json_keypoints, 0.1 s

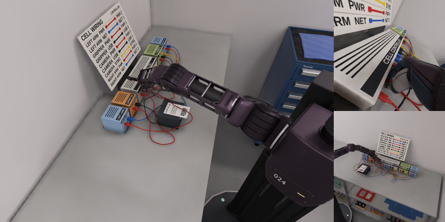R 43 -785 53, 12 -19 -97, -85 -53 0, 6, tips 8 30 104, 14 49 106, 6 49 105, -9 36 47, -18 35 43. Base. Camera 548 -50 831, -46 -50 -73, -74 68 0
{"arm": {"points": [28.5, -761.9, 169.6, 54.0, -778.2, 52.8, 31.8, -792.0, 52.8], "thumb": [8.1, 30.1, 103.7], "index": [14.4, 48.6, 105.9], "middle": [6.0, 49.0, 105.1], "ring": [-8.6, 36.3, 47.1], "little": [-18.1, 34.9, 42.6]}, "base": [0.0, 0.0, 0.000]}

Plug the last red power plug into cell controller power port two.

{"arm": {"points": [29.9, -762.9, 168.6, 53.4, -781.0, 51.9, 36.5, -791.6, 51.8], "thumb": [19.1, 55.1, 91.7], "index": [16.3, 31.0, 98.8], "middle": [5.0, 38.0, 100.0], "ring": [-8.7, 36.5, 47.1], "little": [-17.8, 34.9, 42.6]}, "base": [-0.1, 0.1, -0.001]}
